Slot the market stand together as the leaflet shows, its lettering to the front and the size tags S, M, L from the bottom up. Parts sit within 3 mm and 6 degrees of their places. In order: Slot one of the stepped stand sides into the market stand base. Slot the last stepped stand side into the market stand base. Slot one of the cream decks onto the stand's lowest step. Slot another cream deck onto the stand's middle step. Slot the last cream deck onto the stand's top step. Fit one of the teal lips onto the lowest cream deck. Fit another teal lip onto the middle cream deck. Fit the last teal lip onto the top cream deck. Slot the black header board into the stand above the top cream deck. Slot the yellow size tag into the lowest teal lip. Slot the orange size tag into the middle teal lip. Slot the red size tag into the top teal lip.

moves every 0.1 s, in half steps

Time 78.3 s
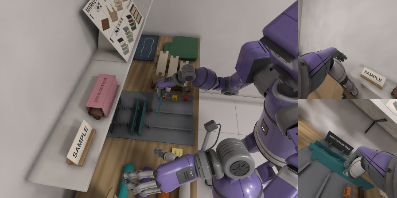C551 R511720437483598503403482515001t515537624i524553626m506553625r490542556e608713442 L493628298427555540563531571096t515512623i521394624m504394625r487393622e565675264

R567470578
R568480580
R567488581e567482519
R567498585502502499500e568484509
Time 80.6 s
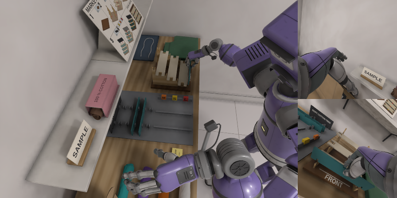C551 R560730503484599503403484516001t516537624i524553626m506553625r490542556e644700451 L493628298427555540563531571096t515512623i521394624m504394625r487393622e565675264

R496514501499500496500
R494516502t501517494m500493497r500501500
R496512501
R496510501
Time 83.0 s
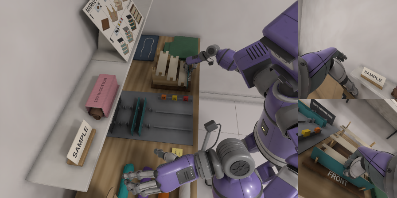C551 R558740503486599505402485516001t515537624i523553625m506553625r490543556e642702449 L493628297427555540563531571096t515512623i521394624m504394625r487393622e565675264

R500502500
hold
Rt502513496i499494498m499495498
Rt501505499i500498499m500498499
R500500500t500499500i500501500m500501500
Rt500499500i500501500
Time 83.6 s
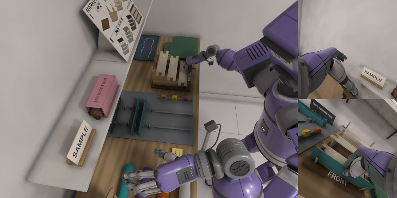C551 R558740503486599505402486516003t515536624i523554625m506554625r490543556e642702449 L493628297427555540563531571096t515512623i521394624m504394625r487393622e565675264

Rt500498500i500502500m500502500
Rt500498500i500503500m500503500
R500496500t500495500i500508500m500508500r500499501
R500480500t500490500i500513500m500513500r500499505
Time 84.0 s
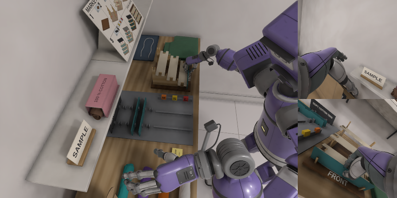C551 R558740503486599505402486516010t515533624i523558625m506558625r490543556e642702449 L493628298427555540563531571096t515512623i521394624m504394625r487393622e565675264

R499464498t500492500r500497507
R489456486i500506500m500506500r500498507
R473456470t500499500r500499505
R453460447
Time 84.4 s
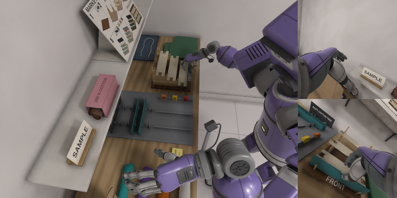C551 R556732500486599505402486516028t515525624i523568625m506568625r490540564e642701451 L493628298427555540563531571096t515512623i521394624m504394625r487393622e565675264

R438468426499500503500r500500502
R431478416501500504500e471524485
R428484411499498506500e464530481
R428492411500498507500
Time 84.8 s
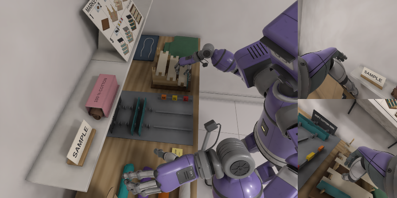C551 R542727484484599505403483516028t515525624i523568625m506568625r490540566e637705449 L493628297427555540563531571096t515512623i521394624m504394625r487393622e565675264

R427500414500498507500
R424504413501498509500
R426510415499498510500
R426514415499498510500
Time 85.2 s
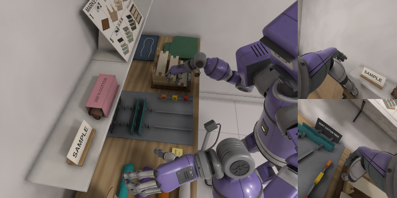C551 R526727466478597505404478515028t515525624i523568625m506568625r490540566e627711443 L493628298427555540563531571096t515512623i521394624m504394625r487393622e565675264

R427518416499498510500
R427520416501498509500
R428522418501500509500e445528441
R422520417501500509500e440526434
